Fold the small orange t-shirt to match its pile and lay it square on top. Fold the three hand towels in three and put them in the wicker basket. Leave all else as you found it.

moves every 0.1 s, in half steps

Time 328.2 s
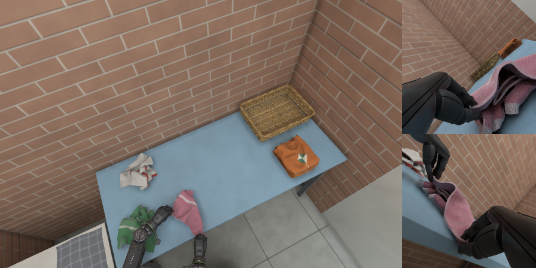C558 R469829294502579562502438579000t513530606i518543606m504542607r490539603l477540592e538799219 L433819325542576549451565442000t512470606i518457606m503459607r490459602l477460592e394783221

Rt504532484i498482492m501488493 Lt502479492i499511496m501508496
Lt504471486i498516493m501510494
Lt504469485i497517492m501511494
hold
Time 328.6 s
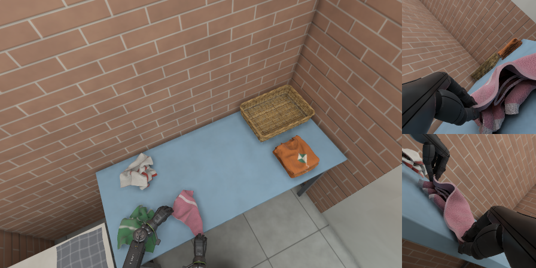C558 R469829294502579562502438579000t513530606i517542605m505542607r490539603l477540592e538799218 L433819325542576549451565442000t513468605i519458605m506459607r490462602l477460592e394783221

hold
hold
R504484503498498501500 L502486499
R508462507498494501500 L502470499498498501500
R513430514501492502500i499485493 L504444498499494503500
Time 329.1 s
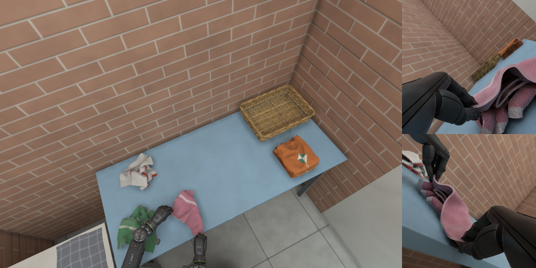C558 R470825295500579561500439579000t513531605i517541605m505542607r490539603l477540592e539799218 L433816326541577549451564441000t513468605i519458605m505459607r490462602l477460592e392782221

R518408516501488502500t504531485 L504426498499490503500
R523392520501488502500e528502509 L506414499500490500500
R502500499500500500500 L501510497500502500500
R500496500 L499540498
